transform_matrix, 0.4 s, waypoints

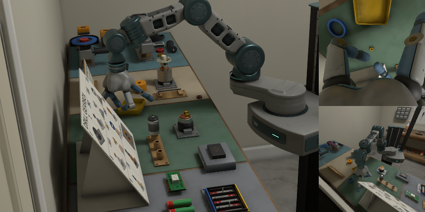R 573 -259 54, 0 0 -100, -10 99 0, 18, tips 0 -19 128, 124 0 138, 0 19 127, -124 0 138. Base. Camera 1201 1320 838, -40 -82 -41, -88 46 -6
matrix: -0.994 -0.105 -0.001 0.573 -0.105 0.994 0.003 -0.259 0.001 0.003 -1.000 0.054; gripper: 0.018; thumb: 0.000 -0.019 0.128; index: 0.124 0.000 0.138; middle: 0.000 0.019 0.127; ring: -0.124 0.000 0.138
base: 0.000 0.000 0.000

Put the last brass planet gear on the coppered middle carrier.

matrix: -0.995 -0.105 -0.003 0.573 -0.105 0.995 0.003 -0.259 0.002 0.004 -1.000 -0.008; gripper: 0.019; index: 0.124 0.000 0.139; middle: 0.000 0.018 0.128; ring: -0.123 0.000 0.139
